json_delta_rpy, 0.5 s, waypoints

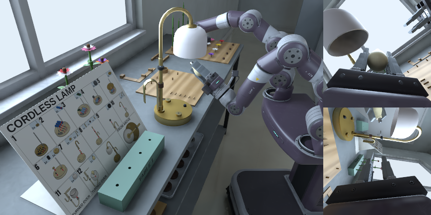R 545 -221 1017, 42 91 -6, -26 18 95, 27. L 503 -24 993, 71 -49 50, -1 -71 -70, 46. Base. Camera 637 920 1421, 0 -84 -55, -100 0 0

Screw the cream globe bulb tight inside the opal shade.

{"right": {"position": {"x": 0.4, "y": 0.1, "z": -0.2}}, "left": {"position": {"x": 16.2, "y": 40.0, "z": 37.0}, "rotation": {"roll": -27.5, "pitch": 0.9, "yaw": -4.8}, "grip": 0.44}, "base": {"forward": 0.1, "left": -0.2, "turn_left": 0.0}}
